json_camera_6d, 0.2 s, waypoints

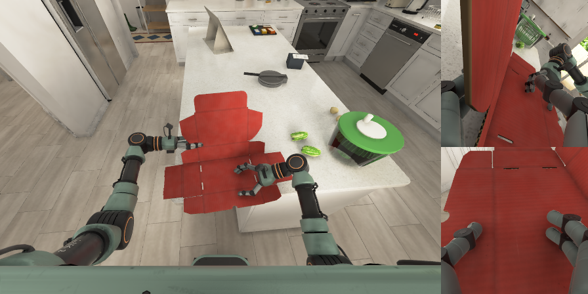R 81 145 683, -84 34 42, -7 -84 54, 80, tips 0 -50 145, 12 48 147, -12 48 146. L -95 -19 696, 98 -3 21, 21 28 -94, 50, tips 0 34 146, 12 -31 146, -12 -34 147. Base. Head 0 52. Camera 648, 0 -62 -79
{"right": {"position": [0.081, 0.145, 0.683], "rotation": [-0.531, -0.428, -0.731, -0.066, -0.839, 0.539], "gripper": 0.080, "thumb": [0.000, -0.050, 0.145], "index": [0.012, 0.048, 0.147], "middle": [-0.012, 0.048, 0.146]}, "left": {"position": [-0.095, -0.019, 0.696], "rotation": [0.032, -0.959, -0.280, 0.206, 0.281, -0.937], "gripper": 0.050, "thumb": [0.000, 0.034, 0.146], "index": [0.012, -0.031, 0.146], "middle": [-0.012, -0.034, 0.147]}, "base": [0.000, 0.000, 0.000], "head": [-0.001, 0.906]}

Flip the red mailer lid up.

{"right": {"position": [0.082, 0.151, 0.689], "rotation": [-0.541, -0.430, -0.722, -0.063, -0.836, 0.545], "gripper": 0.080, "thumb": [0.000, -0.049, 0.146], "index": [0.012, 0.048, 0.146], "middle": [-0.012, 0.049, 0.147]}, "left": {"position": [-0.093, -0.003, 0.679], "rotation": [0.087, -0.871, -0.483, 0.143, 0.491, -0.860], "gripper": 0.046, "thumb": [0.000, 0.034, 0.146], "index": [0.012, -0.033, 0.146], "middle": [-0.012, -0.025, 0.145]}, "base": [0.000, 0.000, 0.000], "head": [-0.004, 0.906]}
